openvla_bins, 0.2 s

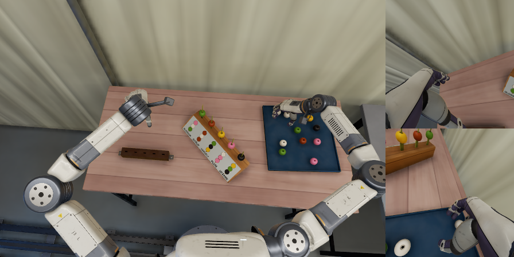R 412 -40 1185, 0 54 84, -74 -57 36, 54, tips 15 13 125, 24 82 125, 6 81 125, -10 40 66, -21 39 59. L -173 -68 960, 2 41 91, 25 88 -40, 96, tips 15 12 123, 21 -106 124, 4 -106 125, -13 -107 122, -28 -104 102. Base. Camera 1151, -2 -41 -91

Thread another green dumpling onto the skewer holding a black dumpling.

161 140 129 128 129 130 144 128 128 128 128 128 128 128 128 128 128 128 128 128 128 128 128 128 128 128 128 128 255 128 128 128 128 128 128 128 128 128 128 128 128 128 128 128 128 128 128
